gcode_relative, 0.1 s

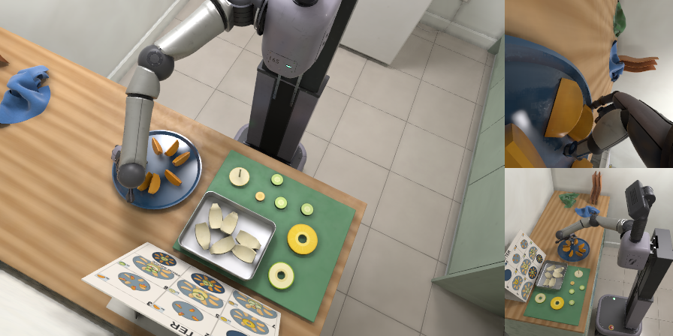R 483 -303 21, -59 0 -81, -1 -100 0, 47, tips 12 -2 104, 12 78 105, 5 36 58, -8 34 52. Base. Camera 800 160 1016, -42 -11 -90, -44 89 10

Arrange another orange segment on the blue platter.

G91 G1 X0.0 Y0.0 Z0.0 A0.0 B0.0 C0.0 S47.7
M100 (ring) 0.1 0.1 1.5
